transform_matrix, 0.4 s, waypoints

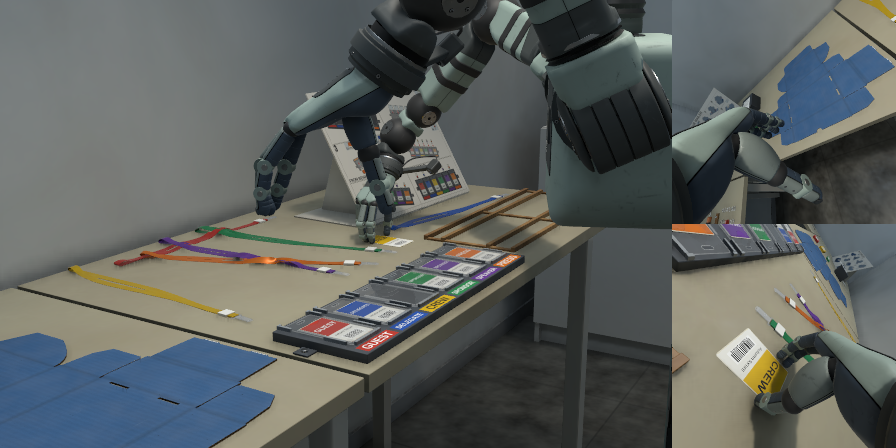R 423 -416 12, 0 0 -100, 40 92 1, 48, tips 13 6 104, 20 69 105, 5 66 105, -8 34 56. L 326 458 270, 0 0 -100, -100 0 0, 81, tips 13 10 103, 18 -89 104, 3 -90 105, -11 -90 102. Base. Camera 173 1155 427, 20 -95 -24, -98 -20 -2
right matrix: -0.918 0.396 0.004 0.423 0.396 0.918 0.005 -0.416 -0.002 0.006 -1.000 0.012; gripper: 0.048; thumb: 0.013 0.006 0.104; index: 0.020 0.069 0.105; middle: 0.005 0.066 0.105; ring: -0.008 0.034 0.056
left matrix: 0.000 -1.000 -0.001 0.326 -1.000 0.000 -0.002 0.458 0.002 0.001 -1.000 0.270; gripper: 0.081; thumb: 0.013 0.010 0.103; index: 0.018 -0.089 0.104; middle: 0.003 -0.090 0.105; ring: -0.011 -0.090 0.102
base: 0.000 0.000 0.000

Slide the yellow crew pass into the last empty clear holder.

right matrix: -0.917 0.399 -0.001 0.421 0.399 0.917 0.010 -0.418 0.005 0.008 -1.000 0.005; gripper: 0.027; thumb: 0.013 0.015 0.104; index: 0.019 0.061 0.105; middle: 0.005 0.059 0.104; ring: -0.008 0.034 0.055
left matrix: 0.000 -1.000 -0.003 0.327 -1.000 0.000 -0.001 0.457 0.001 0.003 -1.000 0.271
